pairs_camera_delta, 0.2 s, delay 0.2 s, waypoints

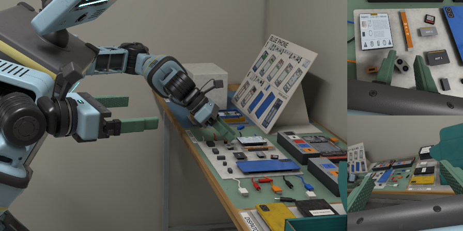R -68 -7 1038, 86 -6 50, 49 33 -81, 110. L 167 58 1711, 72 69 8, -16 27 -95, 31. Base. Camera 585, 1 -96 -28

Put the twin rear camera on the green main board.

R: position x=+0 y=+0 z=+0 | L: position x=+0 y=-5 z=-3 rotation rx=+0.6 ry=-27.6 rz=-9.3 | base forward=+0 left=+0 turn_left=+0.0
